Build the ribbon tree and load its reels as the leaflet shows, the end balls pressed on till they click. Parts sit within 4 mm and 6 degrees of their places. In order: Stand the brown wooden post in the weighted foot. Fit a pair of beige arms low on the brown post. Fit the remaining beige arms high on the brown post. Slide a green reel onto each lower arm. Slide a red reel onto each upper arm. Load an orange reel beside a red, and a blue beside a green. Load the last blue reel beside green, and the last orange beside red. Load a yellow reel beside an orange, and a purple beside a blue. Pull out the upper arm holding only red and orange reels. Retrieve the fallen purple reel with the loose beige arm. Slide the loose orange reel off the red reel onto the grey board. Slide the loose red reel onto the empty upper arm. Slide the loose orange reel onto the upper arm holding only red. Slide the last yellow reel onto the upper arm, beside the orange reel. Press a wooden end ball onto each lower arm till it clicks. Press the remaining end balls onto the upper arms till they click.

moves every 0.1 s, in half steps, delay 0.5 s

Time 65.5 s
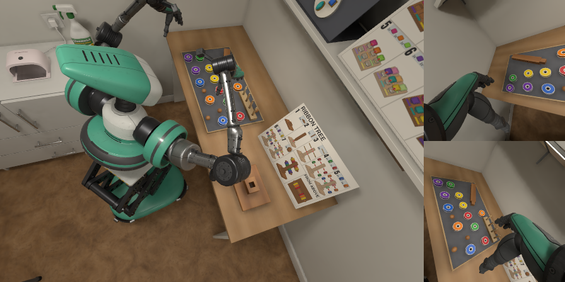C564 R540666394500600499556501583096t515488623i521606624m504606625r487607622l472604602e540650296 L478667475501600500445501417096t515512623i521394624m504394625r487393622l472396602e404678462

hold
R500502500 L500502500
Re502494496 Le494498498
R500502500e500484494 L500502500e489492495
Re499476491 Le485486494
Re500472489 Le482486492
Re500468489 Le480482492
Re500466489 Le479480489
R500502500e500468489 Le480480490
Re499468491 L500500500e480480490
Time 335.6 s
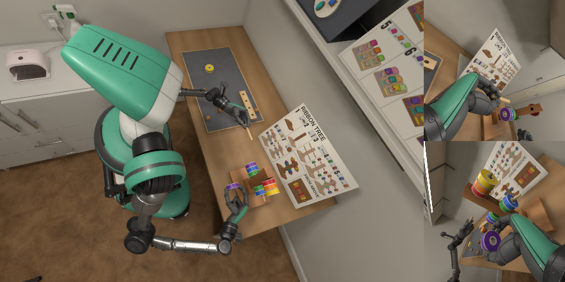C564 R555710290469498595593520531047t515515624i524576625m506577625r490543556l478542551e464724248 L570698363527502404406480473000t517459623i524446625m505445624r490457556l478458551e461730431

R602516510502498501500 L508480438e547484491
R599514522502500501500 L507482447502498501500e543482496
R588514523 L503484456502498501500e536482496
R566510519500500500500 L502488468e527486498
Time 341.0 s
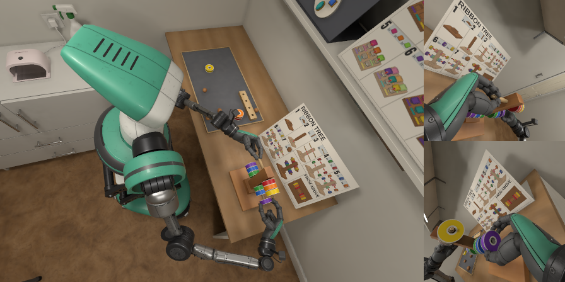C564 R591715280465496594592520535047t515515624i524576625m506577625r490543556l478542551e503718242 L576688323531506405407480469000t517459623i524446625m505445624r490457556l478458551e489724415

R497500507500502500500
R495500507500504500500
R495498507
R495498507500502500500
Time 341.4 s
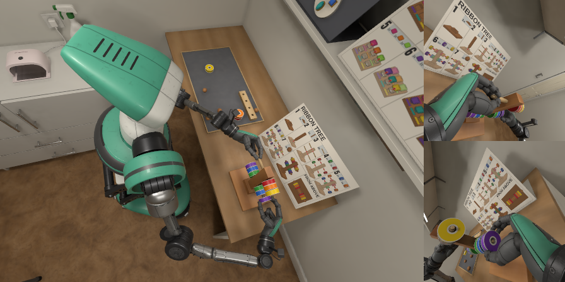C564 R590715282465496594592520535047t515515624i524576625m506577625r490543556l478542551e502719243 L576688323531506405407480469000t517459623i524446625m505445624r490457556l478458551e489724415

Rt500507500i499497500m500496499
R499500502t500501500i500499500m500499500
R499500502499500502500t500499500i500501500m500501500
Rt500499500i500502500m500502500
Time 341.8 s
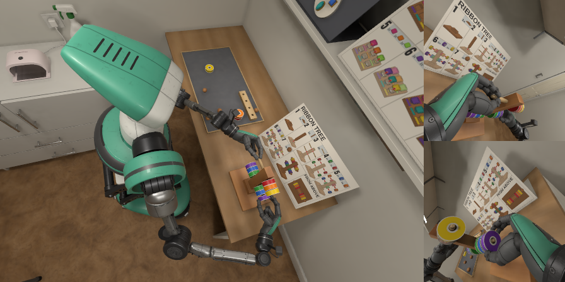C564 R589715284467496594592520533047t515515624i524576625m506577625r490543556l478542551e500720243 L576688323531506405407480469000t517459623i524446625m505445624r490457556l478458551e489724415

Rt500498500i500503500m500503500
Rt500498500i500503500m500503500
Rt500496500i500506500m500505500r500498504l501498502
Rr500499503l501497503
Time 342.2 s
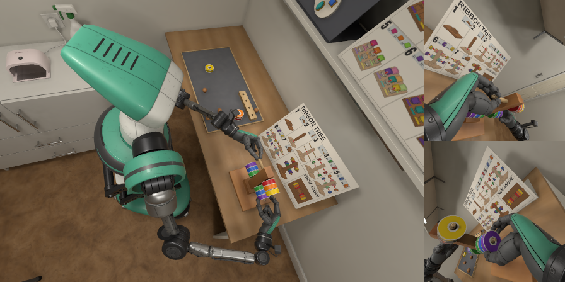C564 R589715284468496595592520533048t515513624i524576625m506577625r490543556l478542551e499720243 L576688323531506405407480469000t517459623i524446625m505445624r490457556l478458551e489724415

Rm500503500r500498507l500498505
Rr500500504
Ri499501500r500500504l501500503
Rr500500502l501500502
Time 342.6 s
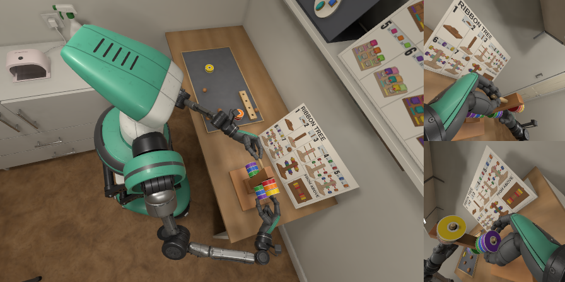C564 R589715284468496595592521533054t515511624i524580625m506581625r490543556l478542551e499720243 L576688323531506405407480469000t517459623i524446625m505445624r490457556l478458551e489724415

Rr500500502
Rl500500502
Rr500500501 Lt500486494i497508496m501508496
R502500496r500499501 L500498500501500498500t499494497i499502498m501502498r500501502l501501502
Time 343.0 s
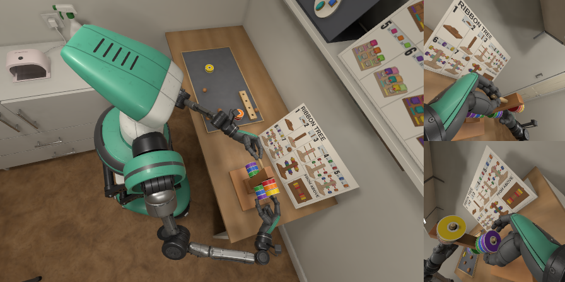C564 R589715284468496595592521533061t515509624i524584625m506585625r490541562l478539556e499720243 L576688323531506405407480469000t517459623i524446625m505445624r490457556l478458551e489724415

R502500494 Lt498506500i499493500m501493500r500501504l501501503
R501500492r500499501 L500500500t498513502i500489501m501489501r500502508l501502507
R501498492 Lt498515502i499490500m501490501r500502507l501502506
R503498488 Ll500501504
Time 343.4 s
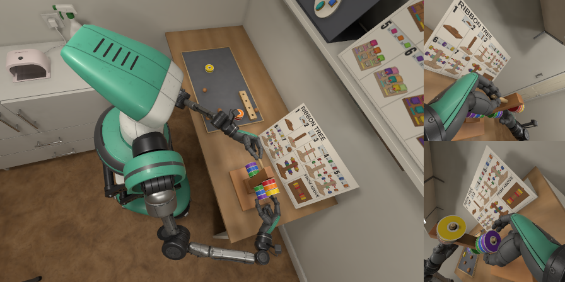C564 R589715284468496595592521533061t515509624i523585625m506585625r490541565l479539559e499720243 L576688323531506405407480469000t517459623i524446625m505445624r490457556l478458551e489724415

R504500486 Lt500503500m500499500r500500502l500500502
R504500484 L498500504i500500501
R506500485 L495500511r500500501l500500501
R506500485 L493498523i500501500
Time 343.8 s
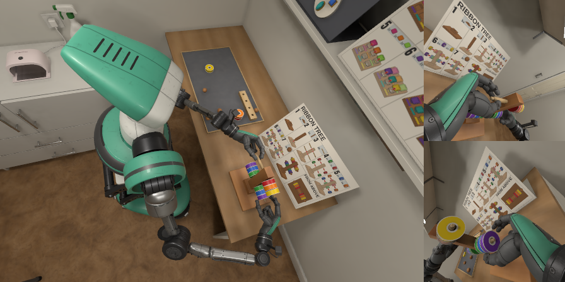C564 R589715283468496595592521532061t515509624i523585625m506585625r490540566l478539559e499720243 L577688323531506405407481469016t515467624i524437625m506436625r490459562l479460556e489724415

R504500484 L488500538t500502500i500498499m500497500
R504500486 L484502560504502500500
R503500488 L484508574511504500500t500504500i500496500m500496500
R503500493 L492514572522506500500t500504500i500496500m500497500e489460584
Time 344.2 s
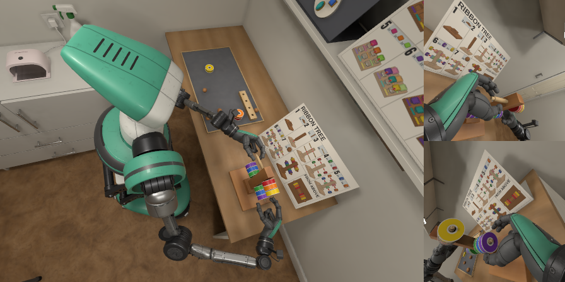C564 R590715280468496595592521532061t515509624i523585625m506585625r490540566l478539559e501719242 L576688324531506405407481469025t515473624i524433626m506434625r490460566l479461559e489724415

R502500494 L497522564532508502500t500504500i500496500m500497500
R502500494 L501524559535508504500t500504500i500496500m500496500
R500500494 L502524557535508504500t500504500
L503524555535508504500t500504500i500496500m500496500
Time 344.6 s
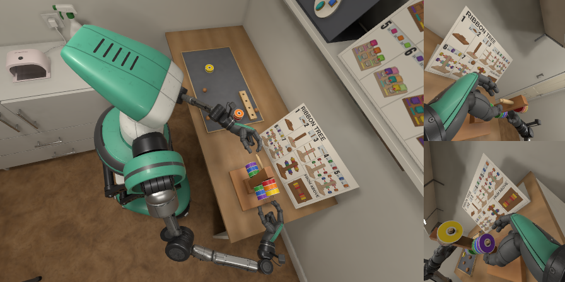C564 R591715277468496595592521532061t515509624i523585625m506585625r490540566l478539559e502718242 L573689334530509405407482469028t515475624i524432625m506431625r490460566l478461560e485724422

R500498500 L503524555535508504500t500503500m500497500
L503524555533508503500t500504500i500495500m500496500
L503524555533508503500i500497500
L502526553535508504500t500505500i500495500m500495500
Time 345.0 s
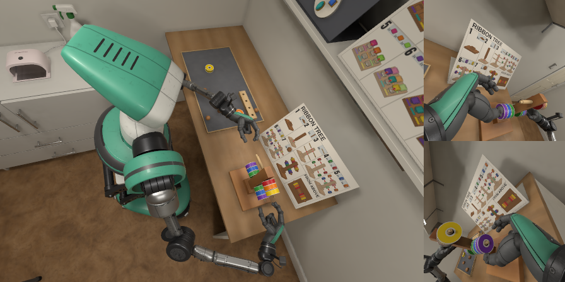C564 R592715275468496595592521533061t515509624i523585625m506585625r490540566l478539559e503717242 L573694348525530408406486470038t515480624i524427625m506427625r490460566l478461560e484715439

L502524553535508504500t500503500i500498500m500497500
L502524553535508504500t500506500i500495500m500495500e500464522
L504524554535508504500
L504524554535506504500
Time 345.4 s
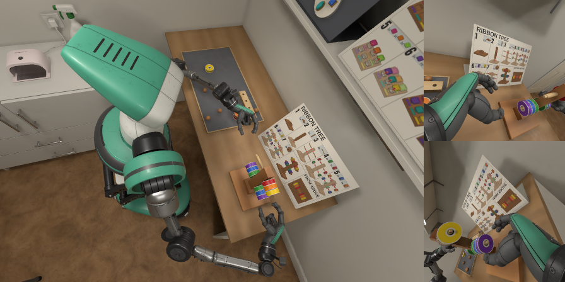C564 R592715275468496595592521533061t515509624i523585625m506585625r490540566l478539559e503717242 L573700360519553418404491472047t515484624i524422625m506422625r490460566l478461560e483705448

L503526551535506504500
L502526553535508504500
L500526552533508503500
L503526551534508501500
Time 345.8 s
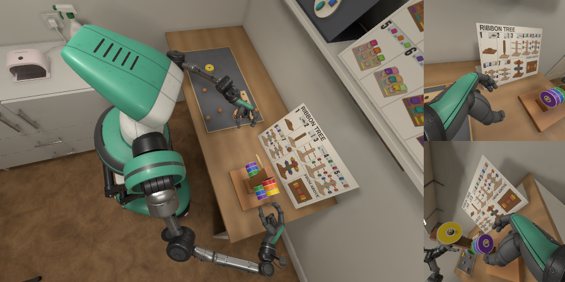C564 R592715275468496595592521533061t515509624i523585625m506585625r490540566l478539559e503717242 L573707372513574434403495476057t515489624i524417625m506417625r490460566l478461560e482698453

L503528551536508502500
L503528551535508504500
L503526551535506504500
L502526548533506503500
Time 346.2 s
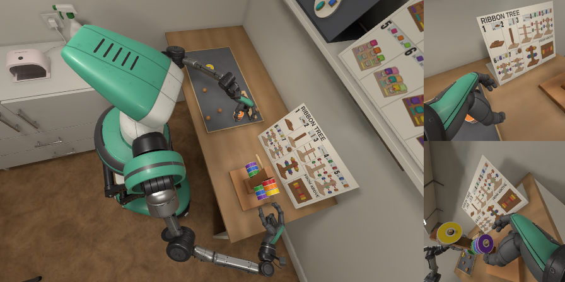C564 R592715275468496595592521533061t515509624i523585625m506585625r490540566l478539559e503717242 L573713385507589454402498481061t515491624i524415625m506416625r490460566l478461560e482693455

L499524543529506503500
L500518532521504502500
L500510520514504502500
L501504509
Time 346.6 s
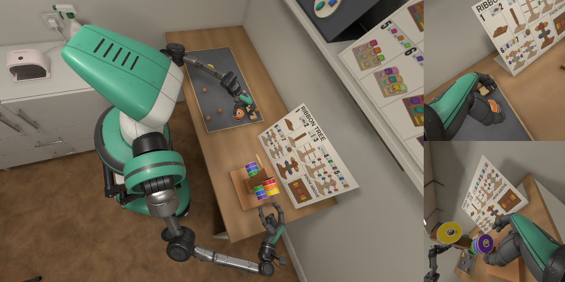C564 R592715275468496595592521532061t515509624i523585625m506585625r490540566l478539559e503717242 L574720397503598479401500486061t515491624i524415625m506416625r490460566l478461560e482690456

L499502502503500499500
L500500500
hold
hold
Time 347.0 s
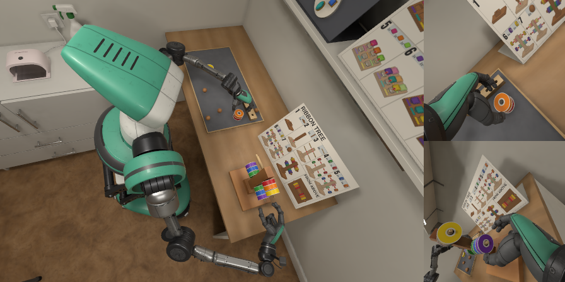C564 R592715275468496595592521532061t515509624i523585625m506585625r490540566l478539559e503717242 L574724406500600497401500490061t515491624i524415625m506416625r490460566l478461560e482689457

L499510497e500496500
L499522497500498500500
L501530498
L499536497t500496500i500503500m500503500
L500530500t500494500i500506500m500505500
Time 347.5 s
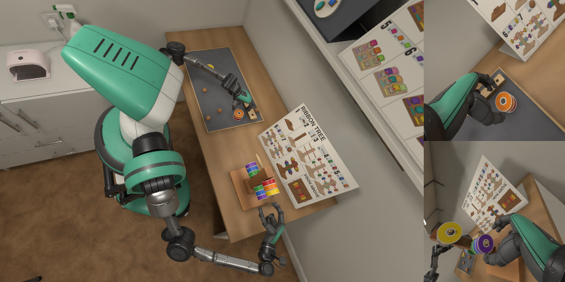C564 R592715275468496595592521533061t515509624i523585625m506585625r490540566l478539559e503717242 L574725407500600500400500490061t515491624i524415625m506416625r490460566l478461560e482689457

L500522500t500494500m500505500
Lt500495500i500505500m500505500
Lt500496500i500505500m500505500
L500500500t501500500i499500500m500501500
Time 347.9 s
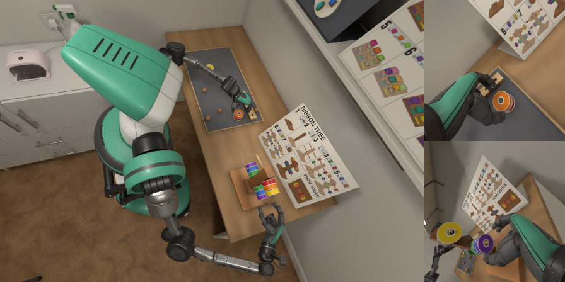C564 R592715275468496595592521533061t515509624i523585625m506585625r490540566l478539559e503717242 L574729406500600500401500489061t515491624i524415625m506416625r490460566l478461560e482689457

Lt501494499i499501500m500501499r500500499l500500499
Lt501488499i499503500m500503499r500500497l501500497
L499498502t500487499i500506500m500505499
L497486507m500506499r500500497l501499497
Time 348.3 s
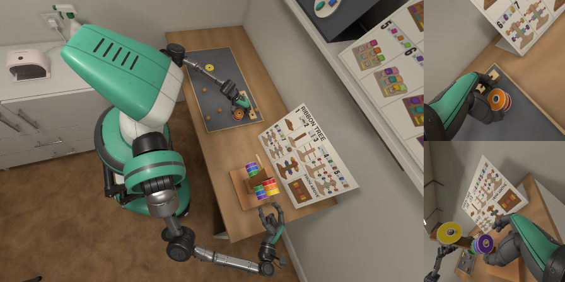C564 R592715275468496595592521533061t515509624i523585625m506585625r490540566l478539559e503717242 L574734406500600500401500489050t515486624i524421625m506421625r490460566l478461560e481691456

L492476518t500488498i500508499m500508499r500500497
L482484544t501487498r500500497l500500498
L470500568r500500497l500500498
L467510573
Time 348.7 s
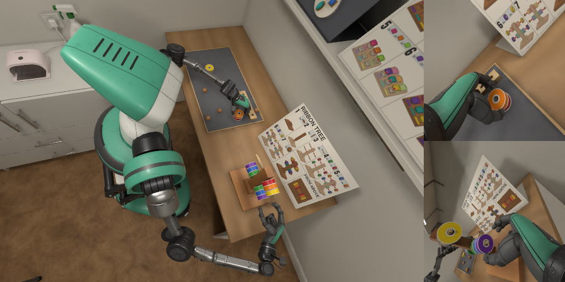C564 R592715275468496595592521533061t515509624i523585625m506585625r490540566l478539559e503717242 L574734406500600500401500489048t515484624i523421625m506422625r490460565l479461558e481691456

L471512564r500499497l500499498
L483524541
L493532517
L498528504r500499499l500499498e497500501
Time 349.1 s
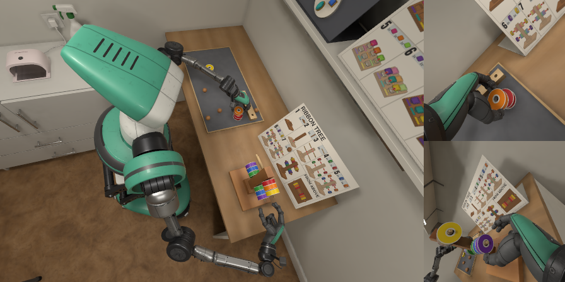C564 R592715275468496595592521533061t515509624i523585625m506585625r490540566l478539559e503717242 L572731411501600500401500489047t515484624i524422625m506422625r490460561l479460555e478690459

L500516500t501490499i499505500m500505499l500499499
Lt500497500i500502500m500502500l500500501
L498502499500502500500t500501500i500499500m500499500r500501501l500501501
Lt500501500i500499500m500499500
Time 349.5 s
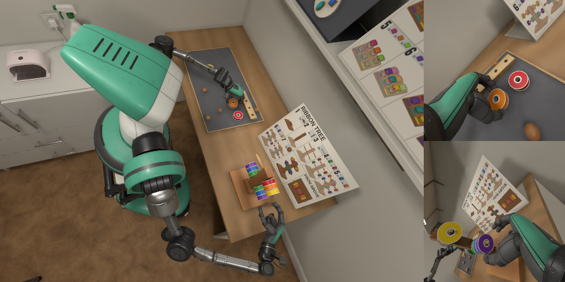C564 R592715275468496595592521533061t515509624i523585625m506585625r490540566l478539559e503717242 L566734424501600500401501489047t515484624i524422625m506423625r490459558l479459553e467688464

Lt500501500i500498500m500498500
Lt500502500i500498500m500498500
L500496500t500506500i500495500m500494500r500500501l501500501
L500482500t500505500r500500503
